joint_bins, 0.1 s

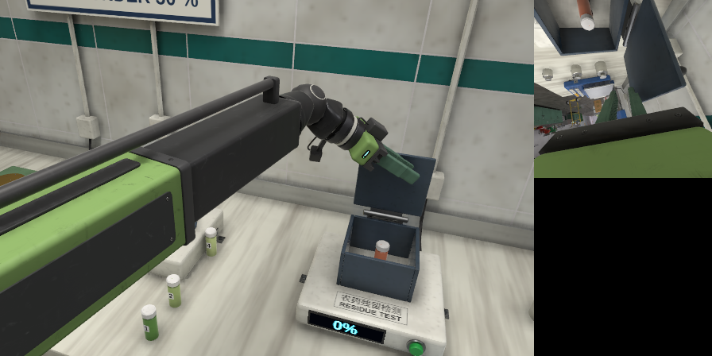R joints 57 250 -52 -61 75, 388 -846 289, -32 -78 -53, 90 -42 8, 25. Torso joints 726. Camera -127 -260 651, 78 -41 -47, -45 -89 3

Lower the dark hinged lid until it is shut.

125 132 117 119 142 57 128
